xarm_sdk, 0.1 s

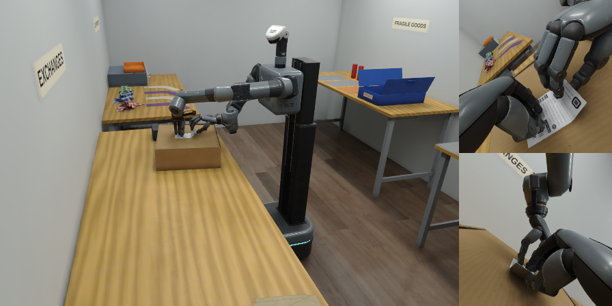R 556 11 158, 70 -7 -71, 70 -9 71, 16, tips 16 30 124, 25 63 125, 6 63 124, -14 63 121. L 632 2 139, -1 0 -100, 14 99 0, 10, tips 17 -34 123, 25 -60 124, 6 -62 124, -14 -63 121. Base. Camera 899 1868 860, -26 -87 -41, -96 28 1
right.set_servo_cartesian([556.1, 10.6, 157.7, 134.9, -0.6, 83.5])
right.set_gripper_position(145)
right.move_thumb(16.4, 30.0, 123.6)
right.move_index(24.9, 62.8, 124.6)
right.move_middle(5.6, 63.0, 124.5)
right.move_ring(-14.0, 63.1, 121.1)
left.set_servo_cartesian([631.8, 2.2, 138.6, -179.9, -0.3, 172.2])
left.set_gripper_position(89)
left.move_thumb(17.1, -34.3, 122.6)
left.move_index(24.7, -60.0, 124.0)
left.move_middle(5.6, -61.7, 124.1)
left.move_ring(-14.0, -62.6, 120.7)
base.move(0.0, 0.0, 0.0)

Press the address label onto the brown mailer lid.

right.set_servo_cartesian([552.1, 11.1, 158.5, 135.0, -0.6, 83.5])
right.set_gripper_position(139)
right.move_thumb(16.0, 30.4, 123.6)
right.move_index(24.5, 62.4, 124.7)
right.move_middle(5.6, 62.7, 124.4)
right.move_ring(-14.3, 63.3, 121.2)
left.set_servo_cartesian([631.2, 2.7, 136.6, -180.0, -0.3, 172.2])
left.set_gripper_position(26)
left.move_thumb(17.7, -39.2, 121.1)
left.move_index(24.9, -57.2, 123.0)
left.move_middle(5.6, -60.1, 123.3)
left.move_ring(-14.4, -62.7, 120.5)
